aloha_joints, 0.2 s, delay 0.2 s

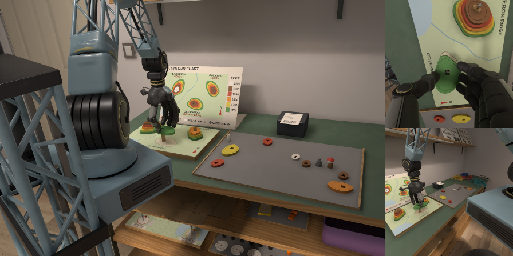R joints -48 36 -10 114 12 30 20, 519 381 108, 0 0 -100, 99 17 0, 42, tips 0 -33 176, 30 26 177, 0 33 178, -30 30 178. Torso joints 565. Base. Camera -219 -661 661, 59 69 -42, 73 -68 -9
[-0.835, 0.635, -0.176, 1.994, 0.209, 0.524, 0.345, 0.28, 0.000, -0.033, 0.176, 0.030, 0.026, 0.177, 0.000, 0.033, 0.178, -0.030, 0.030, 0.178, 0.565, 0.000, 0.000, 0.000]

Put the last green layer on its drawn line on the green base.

[-0.830, 0.650, -0.170, 1.995, 0.213, 0.507, 0.341, 0.18, 0.000, -0.025, 0.173, 0.030, 0.024, 0.177, 0.000, 0.027, 0.177, -0.030, 0.024, 0.177, 0.565, 0.000, 0.000, 0.000]
